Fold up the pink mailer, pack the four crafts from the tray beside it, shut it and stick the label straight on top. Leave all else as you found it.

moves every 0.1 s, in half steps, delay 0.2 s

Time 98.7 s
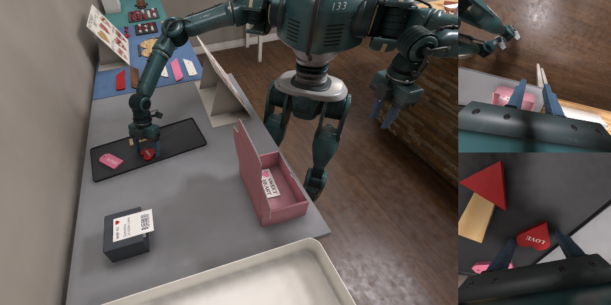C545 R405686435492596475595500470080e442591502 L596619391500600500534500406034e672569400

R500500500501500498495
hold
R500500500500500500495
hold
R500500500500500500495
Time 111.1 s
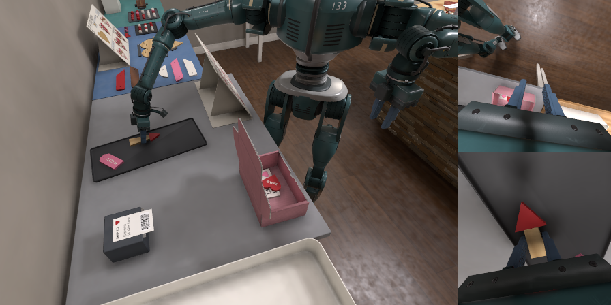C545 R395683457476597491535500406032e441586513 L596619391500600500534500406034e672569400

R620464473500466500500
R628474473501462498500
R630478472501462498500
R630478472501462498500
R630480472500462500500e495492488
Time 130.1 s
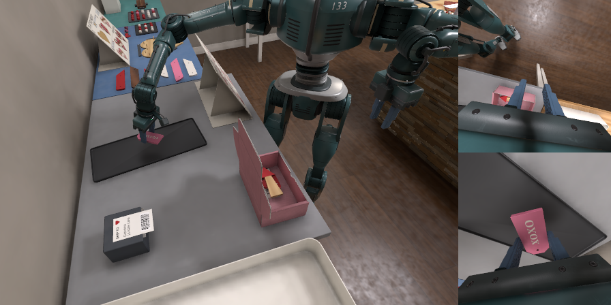C545 R410669443474596507472499404049e442589505 L596619391500600500534500406034e672569400

R632458493501428498500
R634458494503428499500
R634458494503430499500e498484506
R632460493500430500500e499490497
R630464493500428500500e498496487
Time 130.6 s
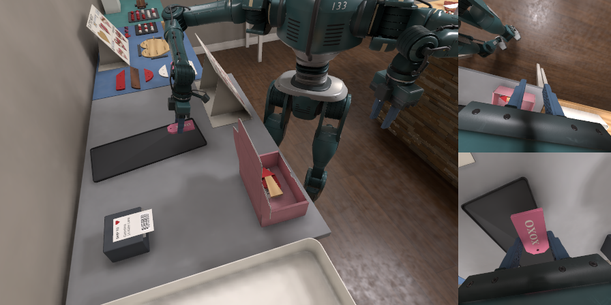C545 R445657441475596491535500406049e441585516 L596619391500600500534500406034e672569400

R626472493501428498500
R619478493501428498500
R616484492501428498500
R611490493500430500500
R607496492502430501500
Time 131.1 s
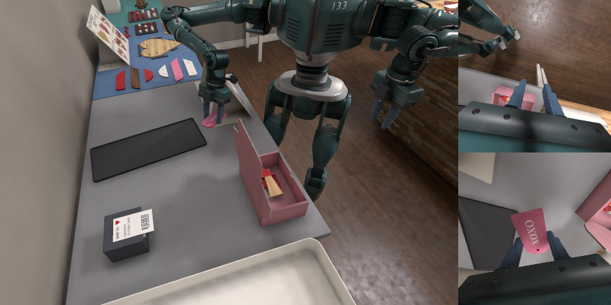C545 R478649439486596478585500447049e441584512 L596619391500600500534500406034e672569400

R606500489502430501500e506510427
R607504473501432498500e517510407
R606510449501436498500e529514388
R591520417500454500500e543518377
R568528391500476500500
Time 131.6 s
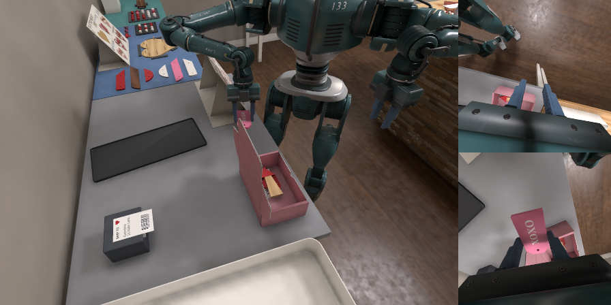C545 R507649434502597474600500508049e443587493 L596619391500600500534500406034e672569400

R550530375
R541530370
R534538372
R529548379
R516570415e556532457
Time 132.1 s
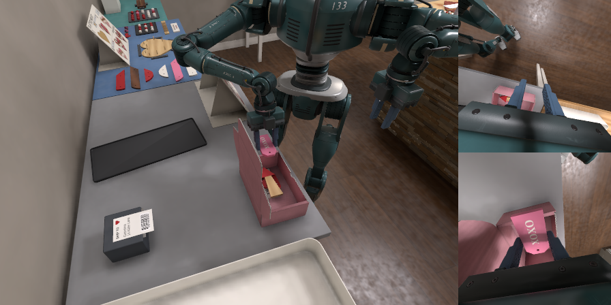C545 R523657404506597476597500525049e458592463 L596619391500600500534500406034e672569400

R501592458e534542485
R492588487e515542505
R492566498e508532509
R494538500498500499500e503514505
Re501508503
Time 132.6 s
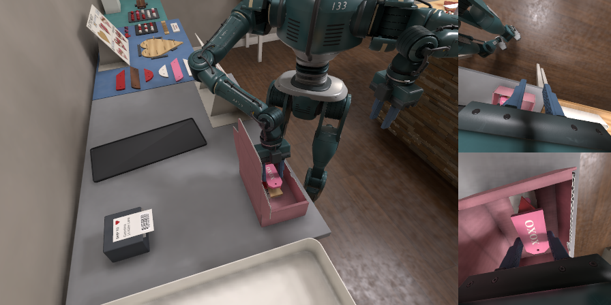C545 R526676389506597475597500525049e471602453 L596619391500600500534500406034e672569400

hold
hold
R500500500500502500510
R500500500500500500509
hold
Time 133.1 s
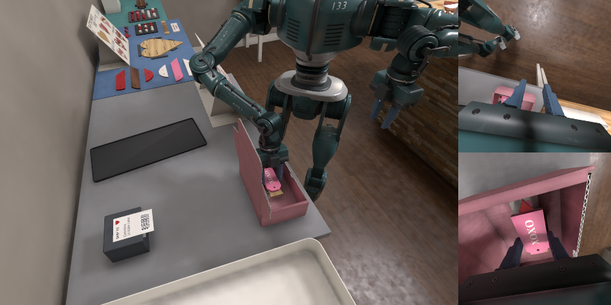C545 R525679389506597475597500525049e471604454 L596619391500600500534500406034e672569400

hold
R500498500500502500505
R502482501
R502460501500500500500
R505436506
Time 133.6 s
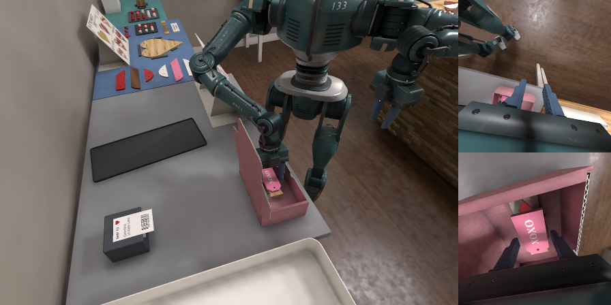C545 R525679389506597475597500524063e471604454 L596619391500600500534500406034e672569400

R507418513502500501490e482456497
R513418533504500501500
R516430557506500502486
R518442575508500502500
R521446580508500502491
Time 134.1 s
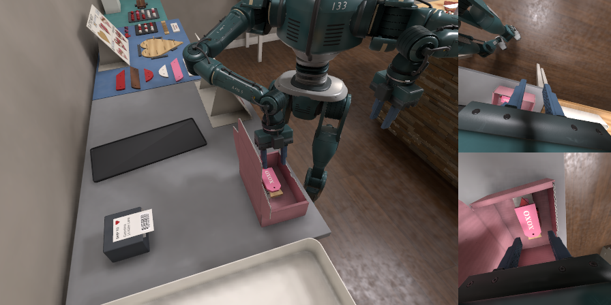C545 R528660394506597476597500525049e467596453 L596619391500600500534500406034e672569400

R520448582508500502500
R521450580510500503500e489472503
R514466557
R507486525
R503498505503500499500
